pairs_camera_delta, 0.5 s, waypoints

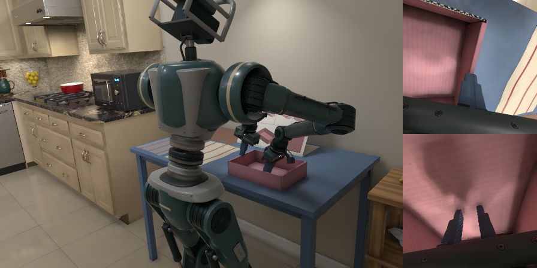R 289 166 1373, -22 81 54, -71 24 -66, 26. L 191 88 1448, -16 86 48, -68 -45 58, 0. Base. Camera 1374, -7 -96 -28

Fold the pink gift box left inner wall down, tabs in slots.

R: position x=+1 y=+9 z=+1 rotation rx=-0.5 ry=+0.1 rz=-0.1 | L: position x=+1 y=+12 z=+4 rotation rx=-0.3 ry=+0.0 rz=+0.1 | base forward=+0 left=+0 turn_left=+0.0
